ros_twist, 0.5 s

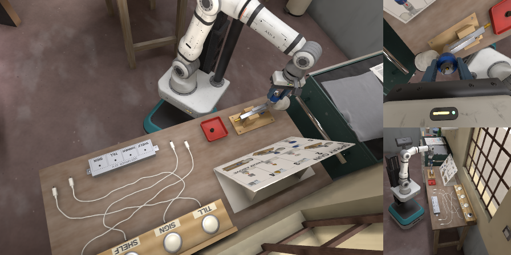R 102 444 191, 1 1 -100, 51 -86 -1, 42. Base. Camera 771 348 902, -43 -14 -89, -52 84 12

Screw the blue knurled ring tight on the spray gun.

twist: {linear: {x: 0.000, y: 0.001, z: 0.000}, angular: {x: 0.01, y: 0.01, z: -1.38}}
gripper: {position: 0.032}
cmd_vel: {linear: {x: 0.000, y: 0.000}, angular: {z: 0.000}}
